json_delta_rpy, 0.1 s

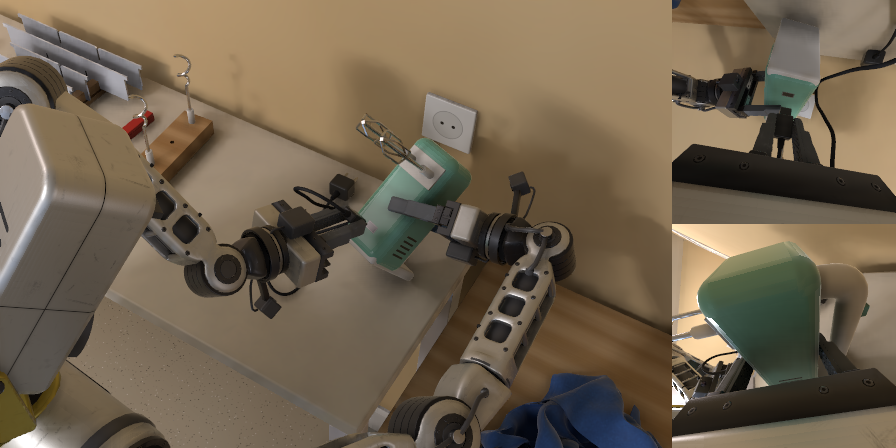R 589 -145 129, -4 97 -25, 60 -17 -78, 79. L 494 -103 168, 94 -28 -22, 28 96 1, 23. Camera -115 -517 972, 55 39 -74, 59 -81 1

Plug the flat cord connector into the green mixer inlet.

{"right": {"position": {"x": -0.1, "y": -0.3, "z": -0.1}, "grip": 0.62}, "left": {"position": {"x": 3.3, "y": -1.1, "z": -3.6}, "grip": 0.12}}
